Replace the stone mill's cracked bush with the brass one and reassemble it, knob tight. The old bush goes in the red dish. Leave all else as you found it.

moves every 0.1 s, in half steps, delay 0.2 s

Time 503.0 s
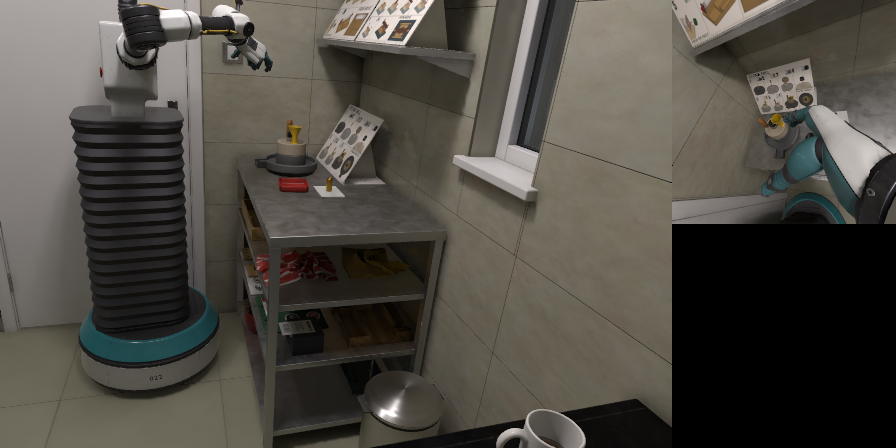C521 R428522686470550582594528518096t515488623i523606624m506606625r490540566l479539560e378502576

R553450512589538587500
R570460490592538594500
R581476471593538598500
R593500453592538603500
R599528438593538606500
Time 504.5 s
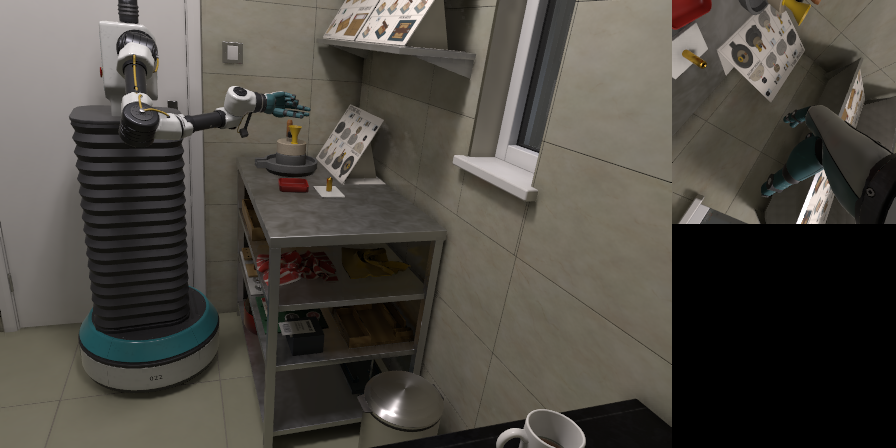C521 R477564650598517486514498599096t515488623i523606624m506606625r490540566l479539560e368565583

R454622471541544555500
R456596477527538544500
R462576482518534534500
R467558487512528526500
R470546490508522521500
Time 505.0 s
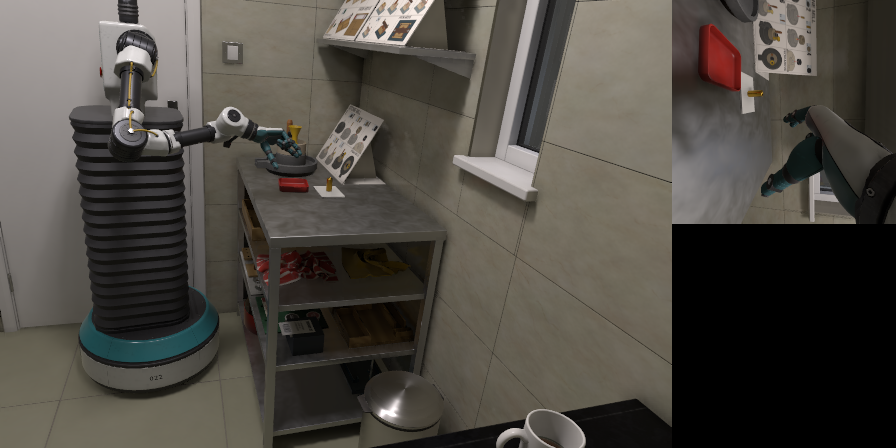C521 R466599640566569472555480581096t515488623i523606624m506606625r490540566l479539560e356579591

R475534493507516517500
R482524495504512513500
R491512496502508508500
R496502501
hold
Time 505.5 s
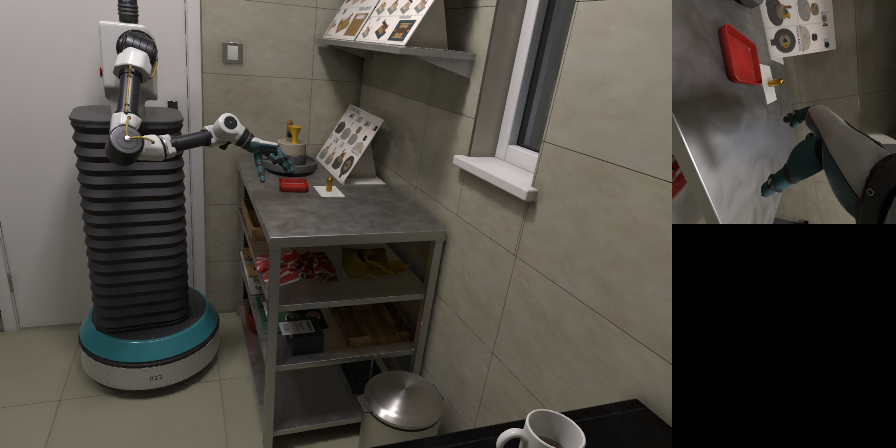C521 R459610637549581467570485569096t515488623i523606624m506606625r490540566l479539560e351584596

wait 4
R501496504
hold
R502496506
hold
hold
hold
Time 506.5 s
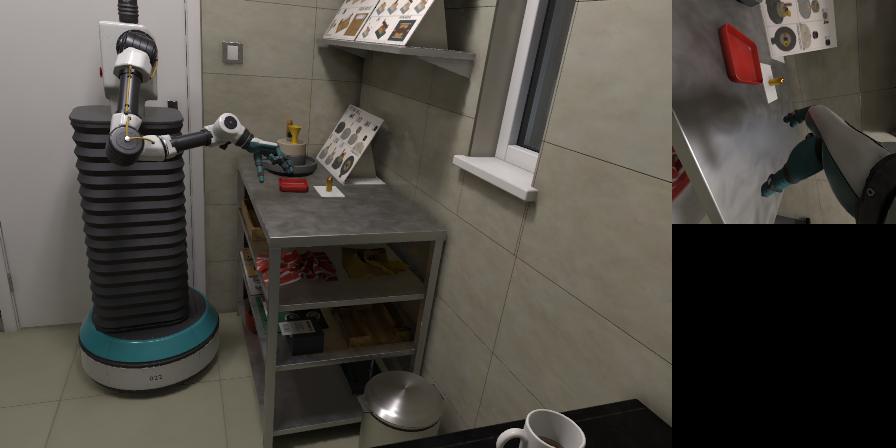C521 R458610637549581467571486569096t515488623i523606624m506606625r490540566l479539560e351585597

B500499502
B498496509
B496492520
B494486532
R499498498 B493481543
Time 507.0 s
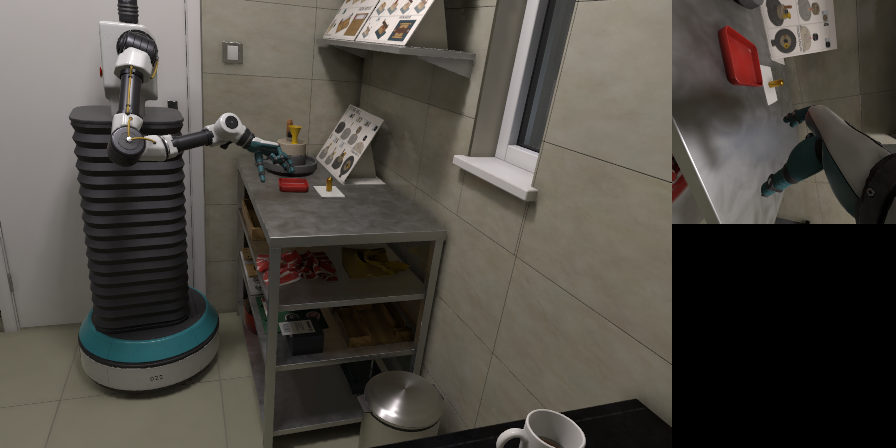C521 R459609639549581468570486570096t515488623i523606624m506606625r490540566l479539560e352585597

B491476554
B490472563
B489469570
B488467575
B487465580
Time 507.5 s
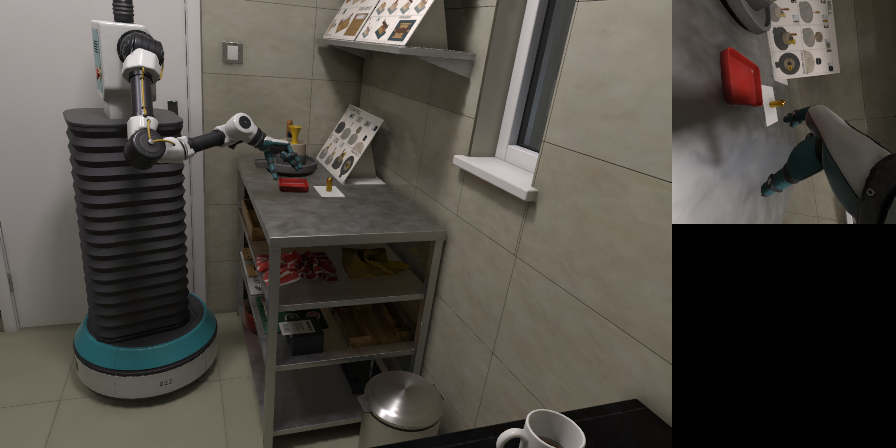C521 R467609652554581477556486582096t515488623i523606624m506606625r490540566l479539560e368585591

B487464582
B488464582
B488465580
B488467575
B489469569
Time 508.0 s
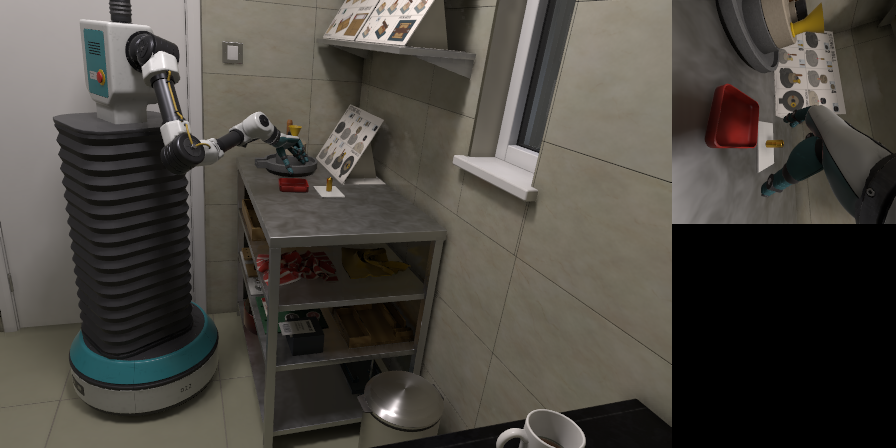C521 R474609675559581494530485594096t515488623i523606624m506606625r490540566l479539560e396585588

B490472562
B491477553
B493481544
B495486532
B496492520
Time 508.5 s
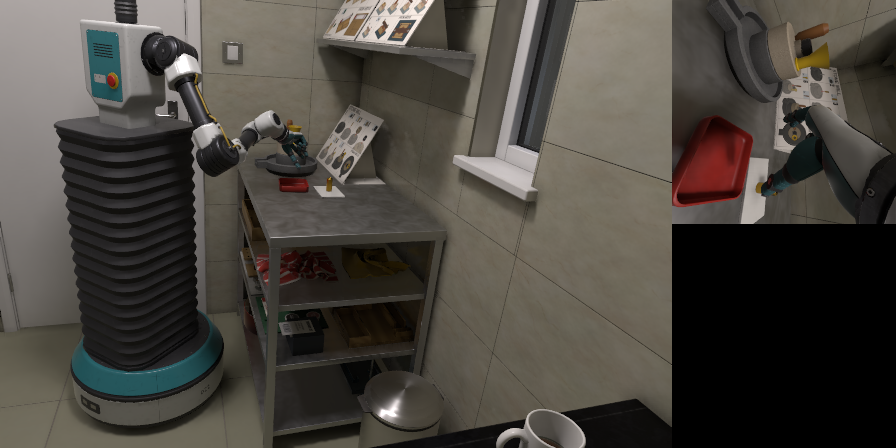C521 R476609694558581507508486599096t515488623i523606624m506606625r490540566l479539560e420585592

hold
hold
hold
hold
hold
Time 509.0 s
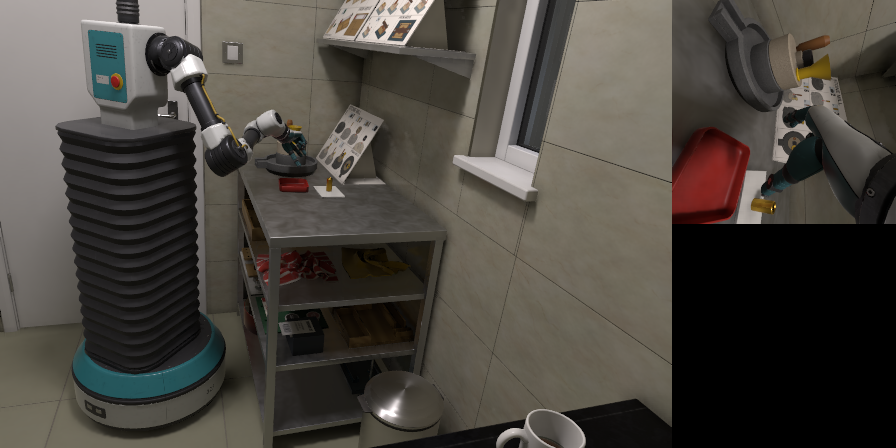C521 R474609698558581510503486599096t515488623i523606624m506606625r490540566l479539560e425585595

R506484515502504508500t500506501i500491501m500493500
R511468532504508515500t500512501i500485501m500488500
R517450551507512523500t500513501i500487500m500488500
R523440564508514529500t500512500i501489500m500488500
R522432571509516531500t500512500i501495500m500488500
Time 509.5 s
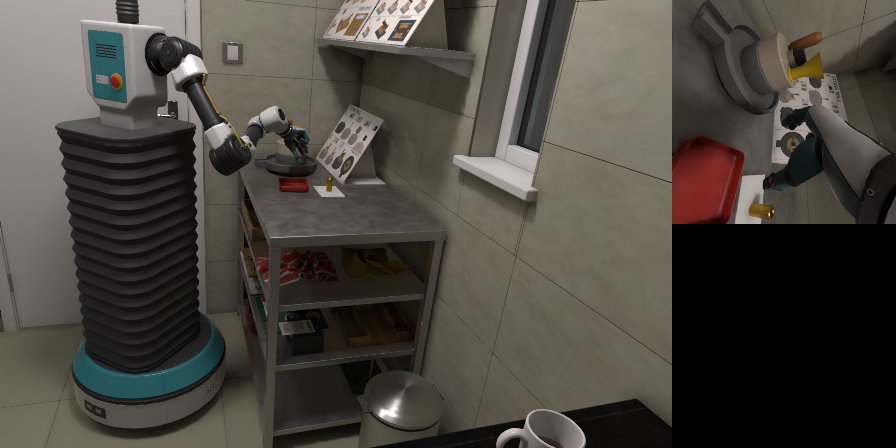C521 R476606702553585509508484598083t515497624i523593625m506597625r490540566l479539560e428585598

R519428574509518533500t500506500i500495500m500495500
R510428570510518535500t500505500i500496500m500495500
R503426568512516534500t500510500i499495500m500496499r500500499l500500499
R494424566511516532500t500502500i500499500m500497500r501500500
R487424564511518532500t500510499i500494500m500494499r500500499
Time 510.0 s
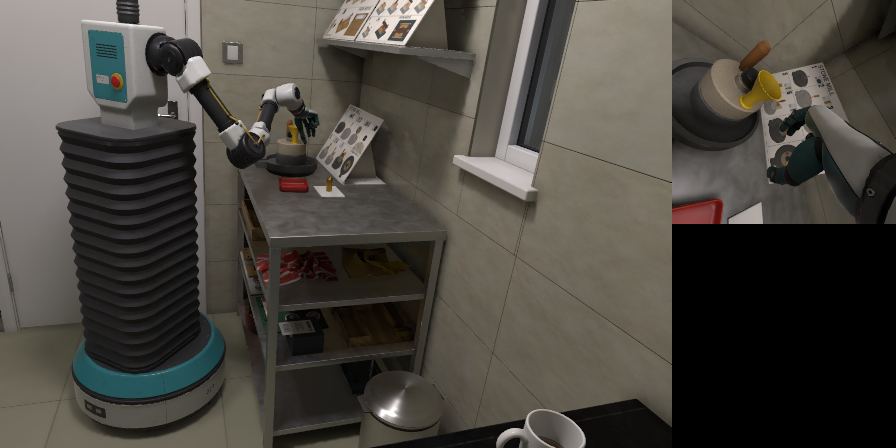C521 R480590719528595510527482595058t515510624i524583625m506584625r490540566l479539560e435587624

R478424562510518535500t500497500i500501500m501500500r500500501
R472428562510518535500t500496500l500500501
R466434564510518535500m500503501
R462442565509518533500
R455452569511518532500
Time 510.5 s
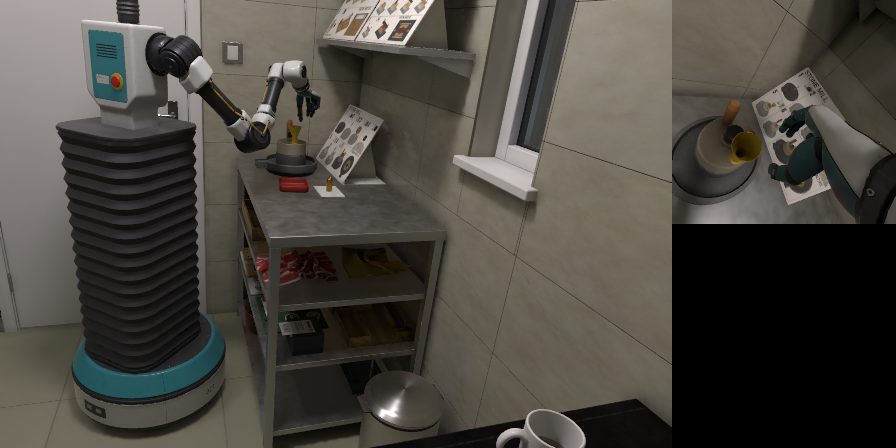C521 R474572736500599516546485588054t515513624i523582625m507582625r490540566l478539560e435582652

R447468569511516532500
R443490568511516532500
R443508562509516533500
R455526546508514527500
R472532527506512521500
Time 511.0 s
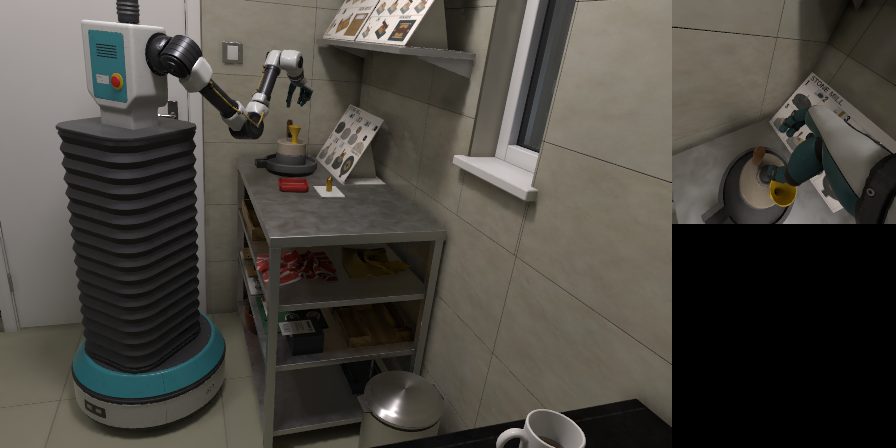C521 R461565753475593526562494579056t515511624i523582625m506583626r490540566l478539560e426577673

R488524510
R494508502503502503500
hold
R496496499
R496496501500500500500
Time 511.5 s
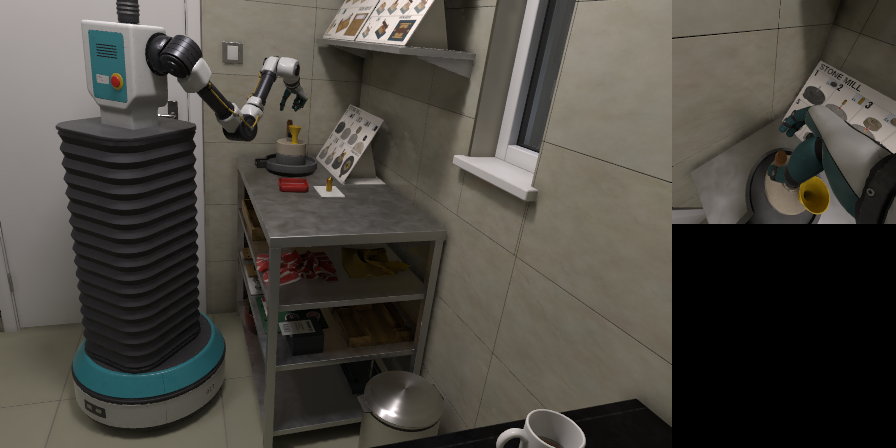C521 R456571759465588531567500574056t515511624i523582625m506583626r490540566l478539560e420579675

hold
R498496499
hold
hold
R496494495
hold
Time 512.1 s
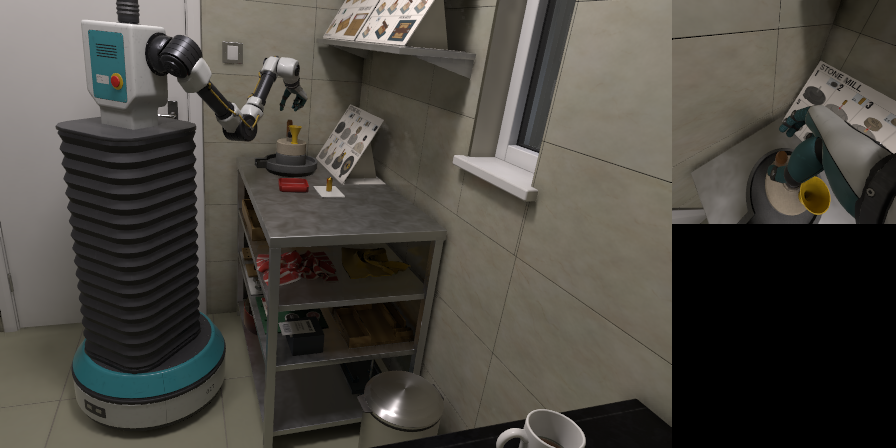C521 R456570759465588531567500574056t515511624i523582625m506583626r490540566l478539560e420579675

hold
hold
R502520499t500511500i500491500m500490500
R506542500t500513500i500488500m500488500
R507556502t500512500i500488500m500487500
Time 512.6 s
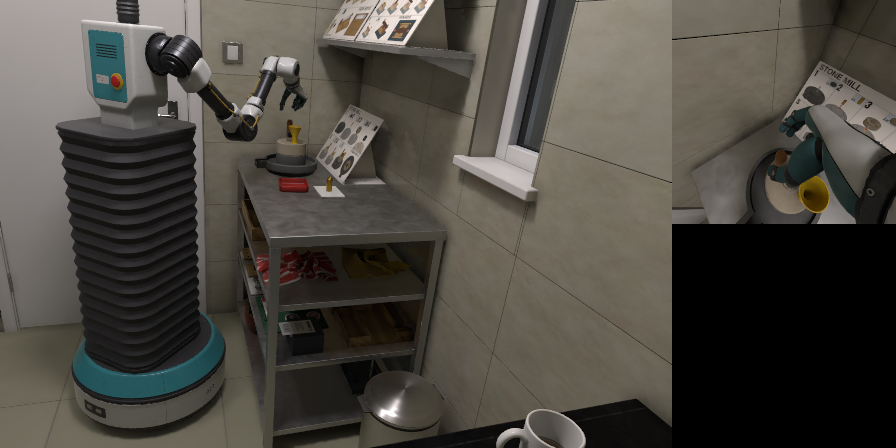C521 R456570758465588531567500574055t515512624i523582625m506582626r490540566l478539560e420579675

R504552501t500510500i500488500m500487500
R500552500t500509500i500495500m500494500
R498544499t500503500i500494500m500495500
R498526499t500504500i500496500m500499500
R498510499t500506498i500496499m500495498r500500499l501500499
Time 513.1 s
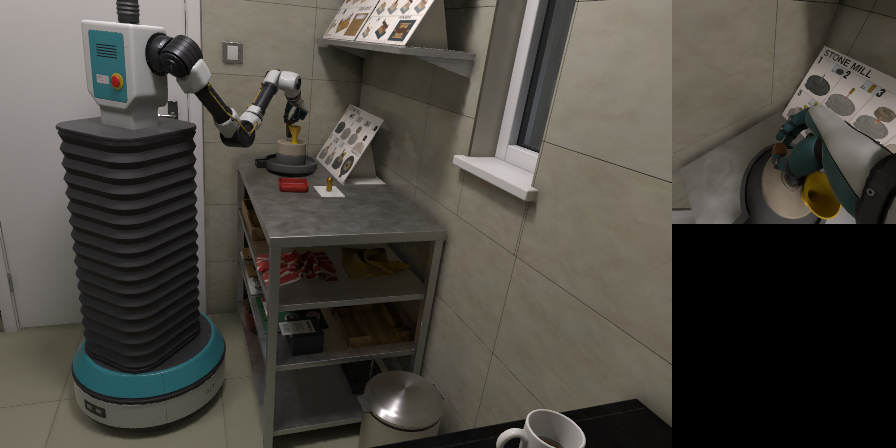C521 R458584759465588531567500574021t515529625i524565626m506564626r490540566l478539560e419584670

Rt501515495i499493497m500492496r500500497l501500497
Rt502519494i498491497m500491496
Rr500500497l501500497
Rt502520493i498490497m499490496r500500497l501500497
Ri499490497r500500497
Rr500500497l500500498
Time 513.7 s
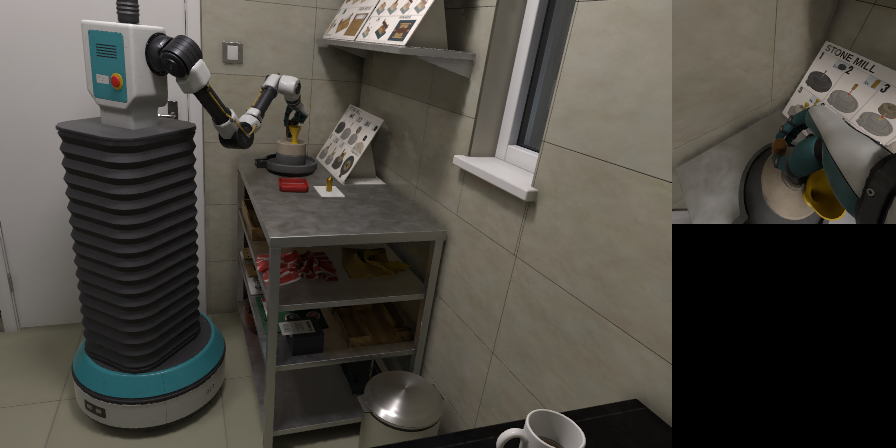C521 R458587759465588531567500574019t515529624i524564625m506563625r490540563l479539557e418585668

Rt502519494r500500497l500500498
hold
Rr500501498l500501498
R496498501
hold
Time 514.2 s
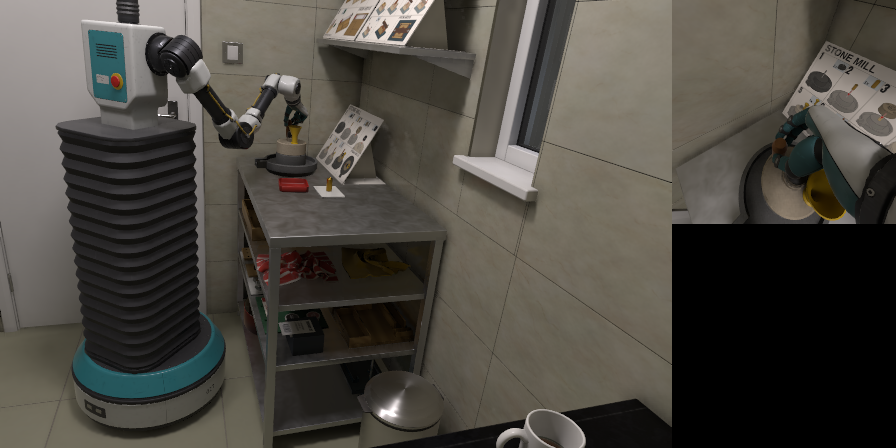C521 R458587759465588531567500574018t515530624i524564625m506563625r491540559l479539553e418585668

Rr499501499l500501499
R496498499
hold
Rr500501499l500501500
R496486499
R496466499
R496442499
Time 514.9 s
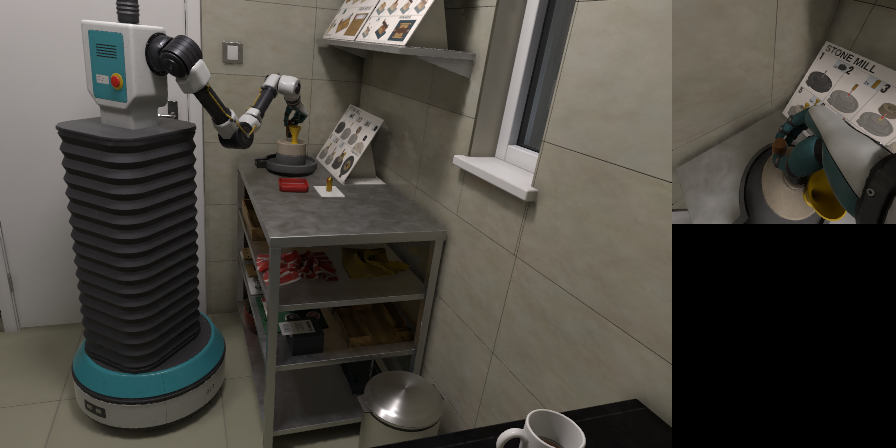C521 R458587759465588531567500574018t515530624i524564625m506563625r490542557l478541551e418585669

R490428495
R474432481
R448448463
R428472444
R418492430
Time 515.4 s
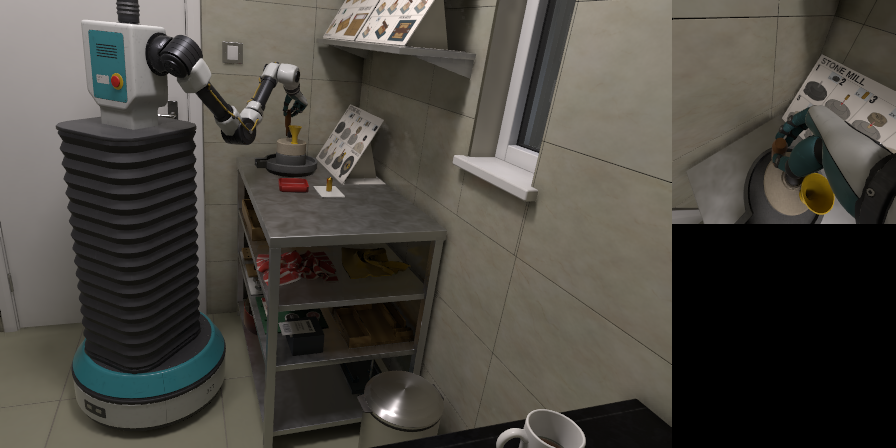C521 R456574758465588532567500574018t515530624i524564625m505563625r490542556l478542551e419582672

R434508415
R466516402498500501500
R501518402
R523518414
R535516426
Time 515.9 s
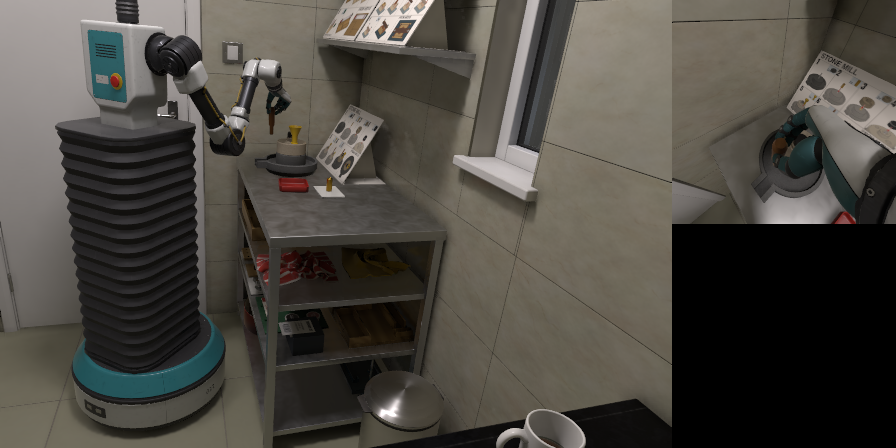C521 R441573739466588532568500574018t515530624i524564625m505562625r490542556l478542551e413591661

R536516438500498500500
R537522448i498489497r500501499
R535526457
R538530460
R550548463
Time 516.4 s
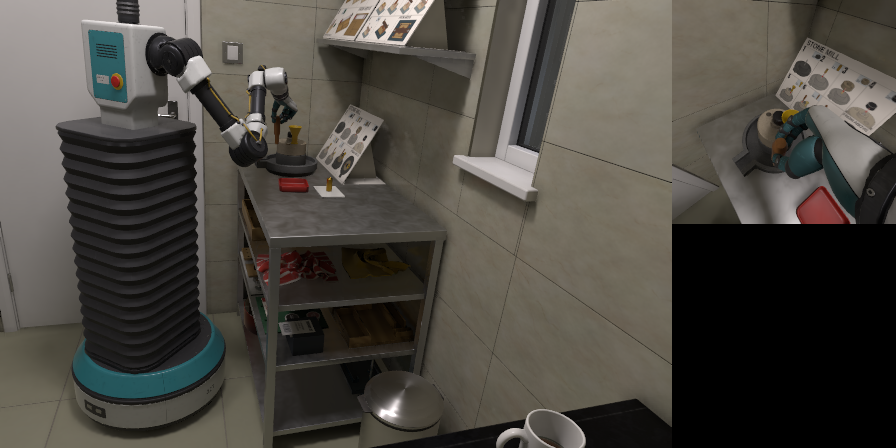C521 R450578721466589531567500574018t515530624i524564625m505562625r490542556l478542551e438584623

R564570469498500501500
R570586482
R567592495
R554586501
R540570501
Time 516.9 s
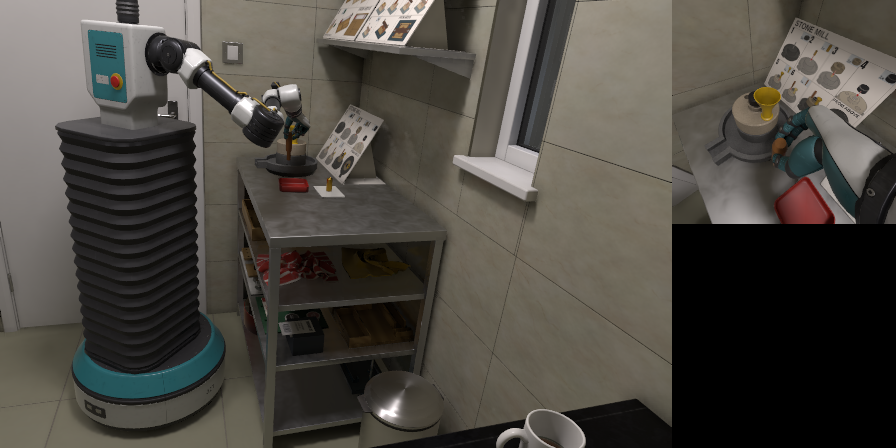C521 R464593712465589530567501574018t515530624i524563626m505562625r490543556l478542551e451563600

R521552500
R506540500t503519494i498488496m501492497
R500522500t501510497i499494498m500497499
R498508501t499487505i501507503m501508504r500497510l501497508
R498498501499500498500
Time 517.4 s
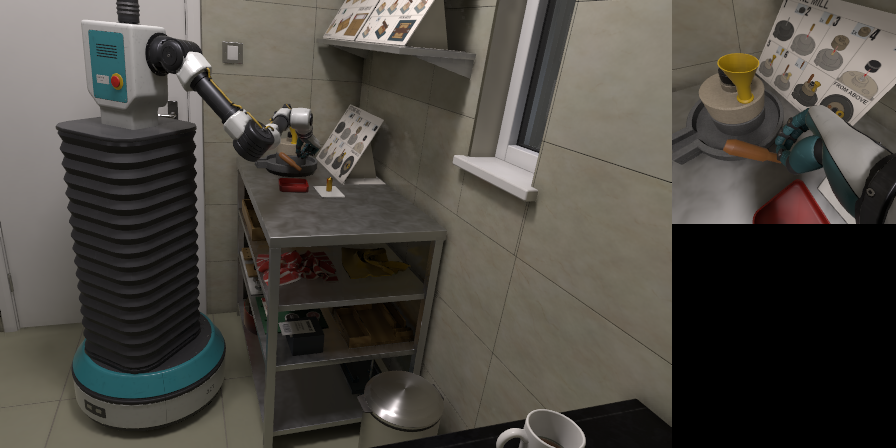C521 R473610712465589530567501574000t516545620i523555623m506554622r490543556l478542551e443575604

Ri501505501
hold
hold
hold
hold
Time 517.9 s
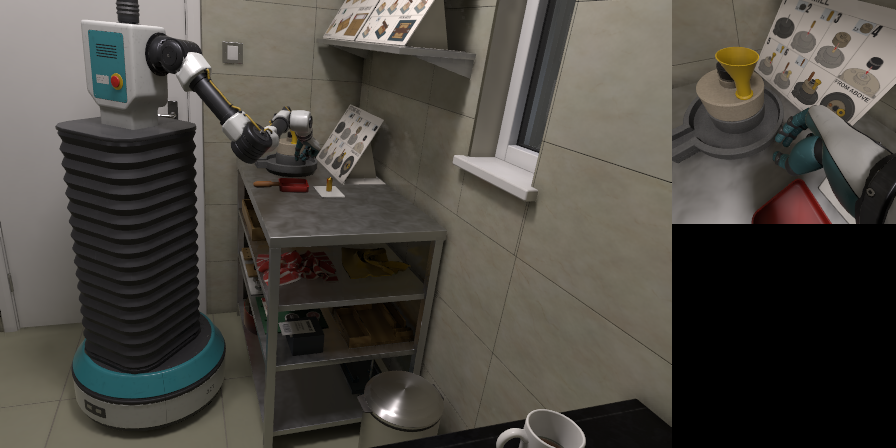C521 R474611712466589530567500574014t515532624i524561625m507562626r490540566l479539559e442576605

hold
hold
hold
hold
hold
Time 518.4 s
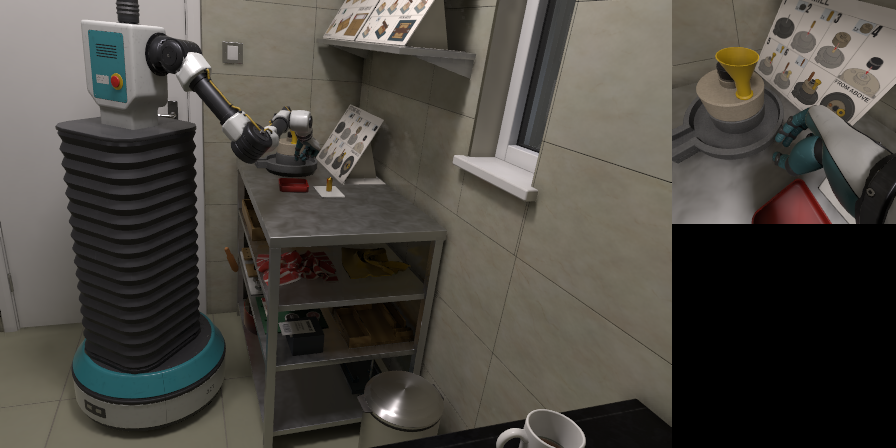C521 R474611712466589530567500574014t515532624i524561625m507562626r490540566l479539559e442576605

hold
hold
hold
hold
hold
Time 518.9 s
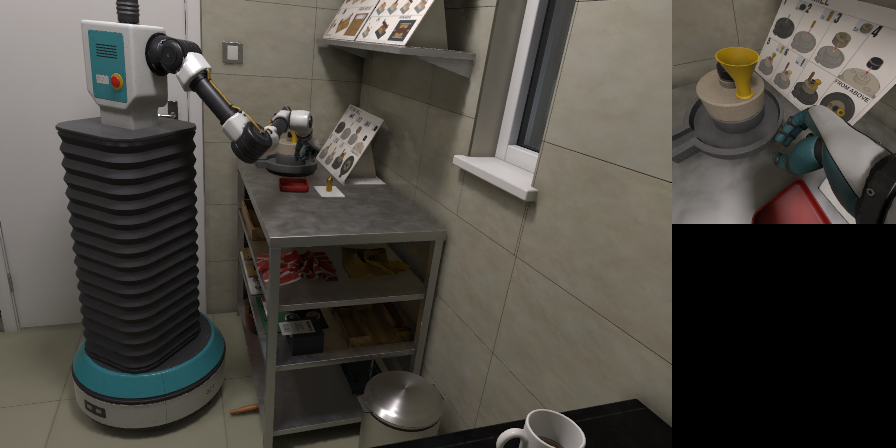C521 R474611712466589530567500574014t515532624i524561625m507562626r490540566l479539559e442576605

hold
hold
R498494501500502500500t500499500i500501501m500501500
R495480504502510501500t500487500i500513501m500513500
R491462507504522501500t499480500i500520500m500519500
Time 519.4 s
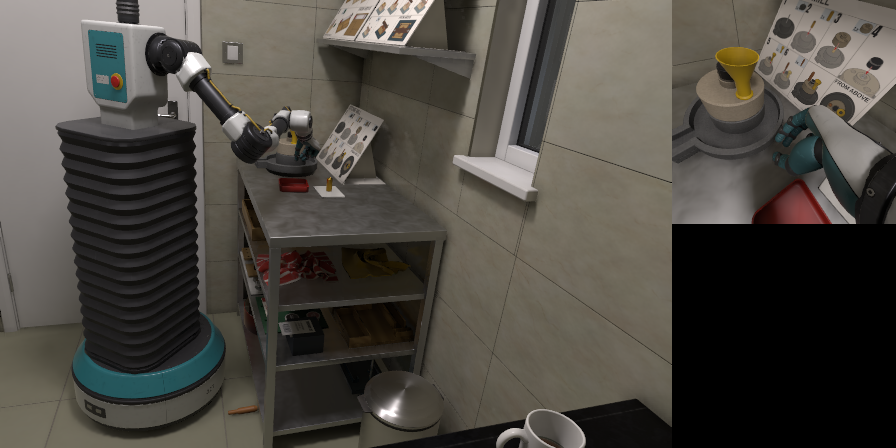C521 R474611712466589530567500574014t515532624i524561625m507562626r490540566l479539559e442576605

R489448512505530503500
R487442514505534503500
R487440520507538502500t500497500i500502500
R486442525507538502500
R485446534507538504500
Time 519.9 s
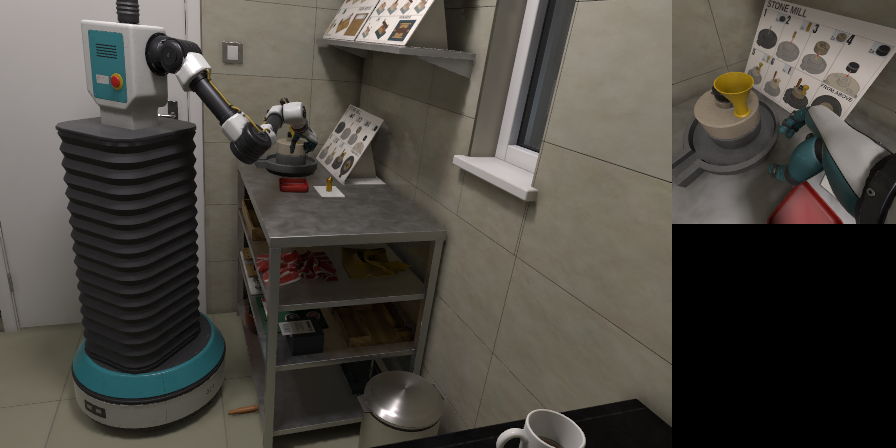C521 R472602714471587539580500560053t514513625i524581625m507580626r490540566l479539559e441577605

R484450538507536504500
R481450541507536502500
R479454537505536503500
R478466533505532503500
R483484528502524501500
